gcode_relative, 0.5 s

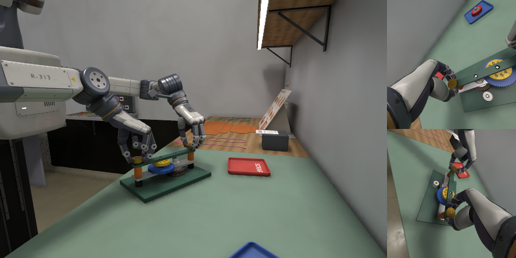R 508 -72 921, -1 -1 -100, 78 62 -1, 22, tips 16 29 124, 24 64 125, 6 67 126, -10 40 59, -21 40 54. L 626 88 922, -1 0 -100, -89 46 1, 24, tips 15 -28 124, 24 -65 125, 6 -68 125, -10 -40 61, -21 -40 55. Base. Camera 781 -603 1121, -20 96 -20, 98 20 0

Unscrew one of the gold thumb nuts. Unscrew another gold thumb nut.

T1 G91 G1 X0.8 Y-1.3 Z0.1 A-0.2 B-0.3 C42.6 S6.9
T1 M100 (ring) -0.9 0.6 -1.2
T1 M100 (little) -0.4 1.1 -1.6
T2 G91 G1 X1.0 Y-0.2 Z-0.5 A0.0 B-0.1 C42.6 S8.4
T2 M100 (thumb) -0.4 3.5 2.0
T2 M100 (index) -0.5 -0.5 1.6
T2 M100 (middle) 0.2 0.1 1.3
T2 M100 (ring) 0.1 -0.9 -2.7
T2 M100 (little) -0.7 -0.6 -2.6
